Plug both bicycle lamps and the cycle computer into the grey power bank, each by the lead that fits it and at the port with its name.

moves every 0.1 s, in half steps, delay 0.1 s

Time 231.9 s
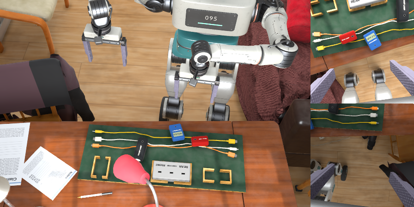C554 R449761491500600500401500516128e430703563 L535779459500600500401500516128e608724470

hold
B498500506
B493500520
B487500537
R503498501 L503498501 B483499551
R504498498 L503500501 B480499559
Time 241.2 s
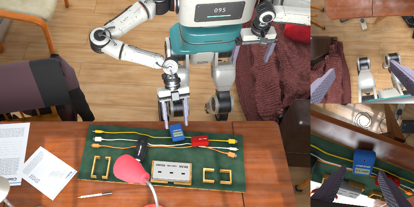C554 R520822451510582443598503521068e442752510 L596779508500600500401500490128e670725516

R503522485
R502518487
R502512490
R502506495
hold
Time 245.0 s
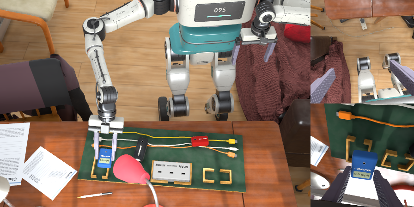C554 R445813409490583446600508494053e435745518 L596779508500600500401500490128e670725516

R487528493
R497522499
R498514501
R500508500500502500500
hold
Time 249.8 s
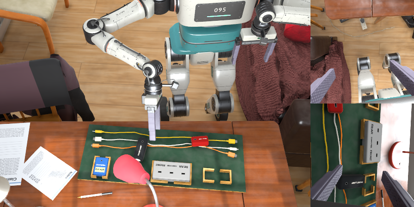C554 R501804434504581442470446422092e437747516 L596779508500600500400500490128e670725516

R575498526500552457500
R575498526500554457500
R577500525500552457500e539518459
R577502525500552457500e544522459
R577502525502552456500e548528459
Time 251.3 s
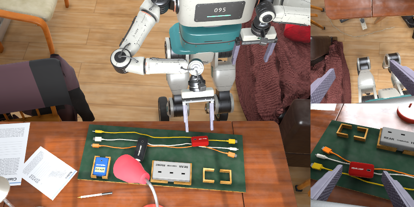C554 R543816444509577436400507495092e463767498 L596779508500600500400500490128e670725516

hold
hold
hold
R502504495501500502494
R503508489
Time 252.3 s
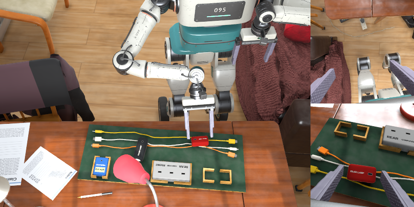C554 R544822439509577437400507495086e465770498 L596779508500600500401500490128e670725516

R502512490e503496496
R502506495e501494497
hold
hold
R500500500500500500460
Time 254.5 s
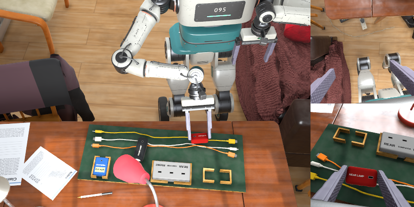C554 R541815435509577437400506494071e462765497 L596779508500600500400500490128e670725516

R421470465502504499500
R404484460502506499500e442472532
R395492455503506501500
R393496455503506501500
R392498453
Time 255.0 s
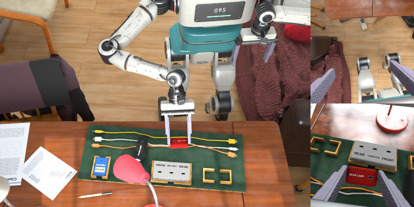C554 R515810424506579439400507499071e448759506 L596779508500600500400500490128e670725516

R390500454501506502500
R391502456503506501500
R393504455503506501500e476482524
R395508455500506500500
R401510457500506500500
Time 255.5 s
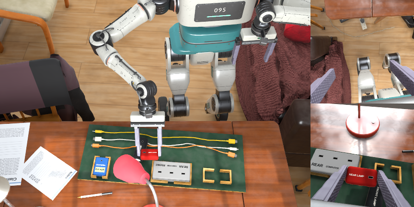C554 R485811411503580440400507504071e441755513 L596779508500600500400500490128e670725516

R419518466
R440522475501504502500
R463528485
R485530492
R495524498
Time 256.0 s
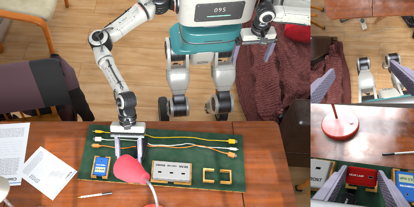C554 R471818404501581441400506507071e441757513 L596779508500600500400500490128e670725516

R500514500
R501508502
hold
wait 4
R499498498
hold
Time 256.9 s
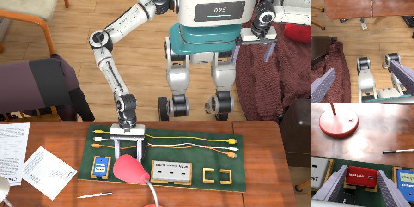C554 R471820405501581441400506507071e441758513 L596779508500600500401500490128e670725516

hold
hold
R501504502504500498500
R502508504505500497500
R499508503
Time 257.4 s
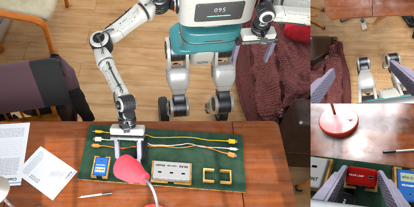C554 R471821405502582442401507507071e441758513 L596779508500600500400500490128e670725516

R499508503
R497506504
R496504505503500501500
R498508501513500507500
R503514496523500510500
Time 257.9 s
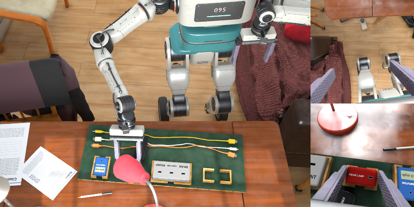C554 R470822405501583444400506507071e441758513 L596779508500600500400500490128e670725516

R503516496518500509500
R502514499
R500510500
R502512499
hold
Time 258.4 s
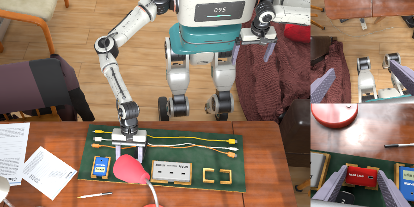C554 R471827405497588453400501507071e447759507 L596779508500600500400500490128e670725516

R500504500
hold
hold
R500500500500500500511
hold
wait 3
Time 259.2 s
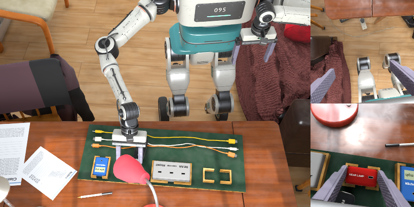C554 R471827405497588453400500507082e447759507 L596779508500600500400500490128e670725516

hold
R500496500
R500486504
R501470511
R501456520500498500503
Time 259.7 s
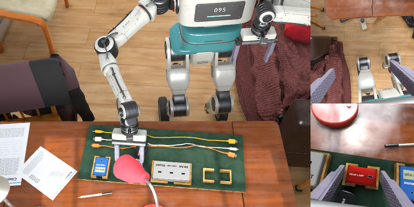C554 R471824406497588452400500507082e446758508 L596779508500600500401500490128e670725516

R501446524502494499516e476472519
R503442528503486501500
R504446529505472502516
R506456529507458501500
R506464529510448502510
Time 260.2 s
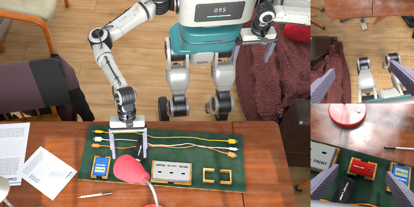C554 R472809413506589455401500487110e440752513 L596779508500600500400500490128e670725516

R506470529510442502500
R507474526509438500500
R507480526507436501500
R508484528502434499500
R506490529500434496500
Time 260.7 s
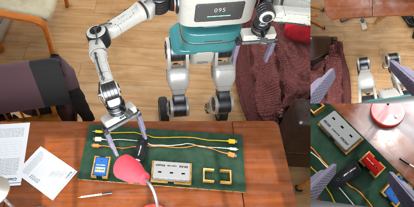C554 R473803420525592470421501439120e439750513 L596779508500600500401500490128e670725516

R504494529499436494500
R506496529496438493500e508498489
R506504524495446494500e509500486
R508514519495456496500e511506487
R511530512498468496500e512512489
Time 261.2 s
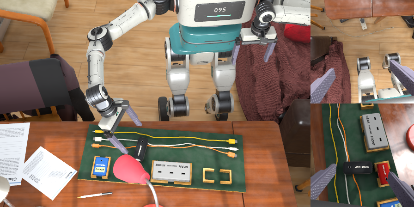C554 R475803427543589487466502406120e441750511 L596779508500600500400500490128e670725516

R512540505499482498500
R512548501500492500500
R511544499
R511536499
R508526498
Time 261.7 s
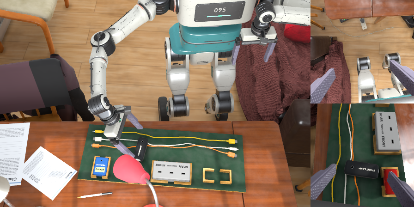C554 R478814428546589492478502403120e444755509 L596779508500600500401500490128e670725516

R504514498
hold
R500500500
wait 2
R502506499502502499489
R504514500502502499488
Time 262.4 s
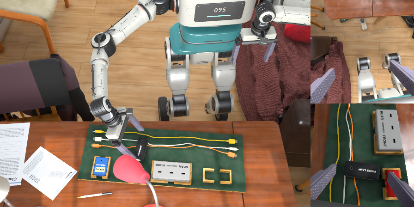C554 R479816428546589492477502403120e444756509 L596779508500600500400500490128e670725516

R511522499502500499500
R512526498504500498500
R512528498
R512526498
R511520499
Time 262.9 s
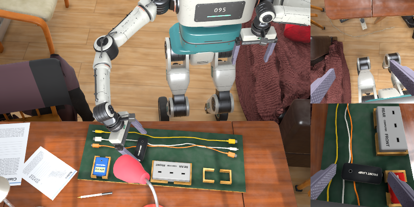C554 R482823428547588493477505403120e447759507 L596779508500600500400500490128e670725516

R508516498
R505512502
L500500500
hold
R500498500499500498460
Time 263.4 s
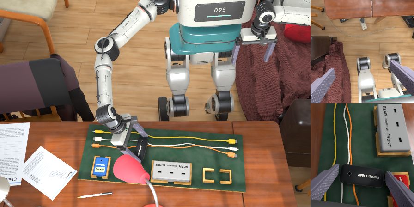C554 R483826428546588493477505403108e447760507 L596779508500600500401500490128e670725516

R500500500499500498460
R500500500500500500490
R500500500500500500490
R500500500500500500490
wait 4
R500490500
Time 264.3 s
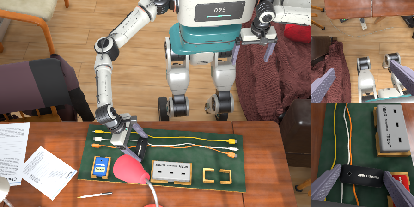C554 R483825428547588493477505403099e447760507 L596779508500600500400500490128e670725516

R502478499
R505462497500504500500
R513454495500508500500e490476503
R530452489499516503500
R549458481499524503500
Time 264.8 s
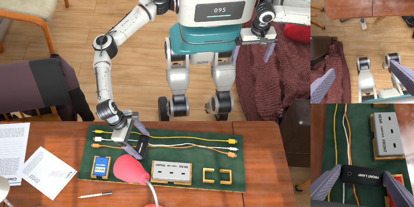C554 R486816426545589490470504405099e445756508 L596779508500600500401500490128e670725516

R571472472499536503500
R585484464499546503500
R595490462499550503500
R597492461499552503500
R598494462497554504500
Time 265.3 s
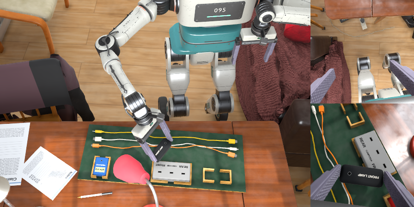C554 R510811417534590472434502425099e451755502 L596779508500600500400500490128e670725516

R596496463496554502500
R598498462494552497500e568496453
R595500462493552495500e574496457
R595500462489552492500
R596500463487552493500
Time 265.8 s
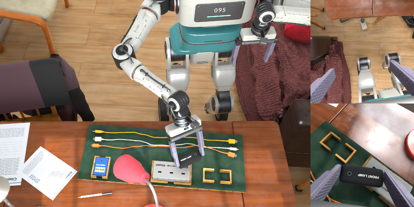C554 R536811407517587454406500466099e471754490 L596779508500600500400500490128e670725516

R592504465487550493500
R586506466489548492500
R569514473490538494500
R551522480493528495500
R528528490495518496500
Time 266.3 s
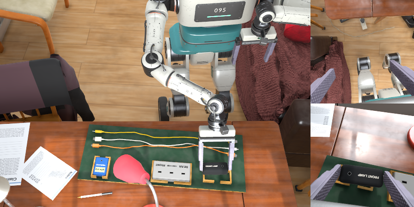C554 R558814399501582442400504504099e498757485 L596779508500600500400500490128e670725516

R512528496497508499500
R502522499
R500514500
R500508500
R498502501500502500500
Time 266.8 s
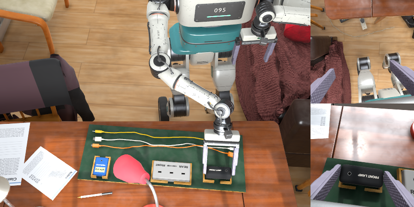C554 R559819398499581441400504507099e502760485 L596779508500600500400500490128e670725516

hold
R500498500
hold
hold
R501502502502498499500
R502504504
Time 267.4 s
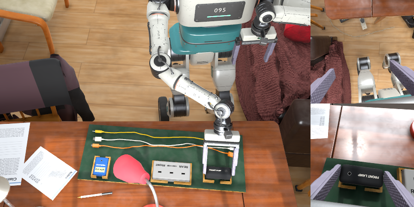C554 R559820398499581441400504508099e502760485 L596779508500600500400500490128e670725516

R499506503502498499500
R498508501
R496506502e497498499
R496502505503500501500e501494497
R498504501512500505500e528486497
